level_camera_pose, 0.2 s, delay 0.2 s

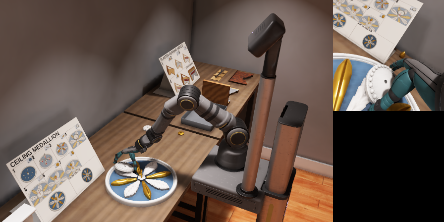R -161 1104 1441, -18 94 -29, -92 -6 38, 81, tips 12 -17 100, 17 95 101, 4 95 102. Base. Camera 1146, 2 48 88, 100 -4 0
R460776610482594471408494538081t500500500i500500500m500500500 B500500500

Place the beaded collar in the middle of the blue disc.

R460777610481594471408494538081t500501501i500496502m500492503
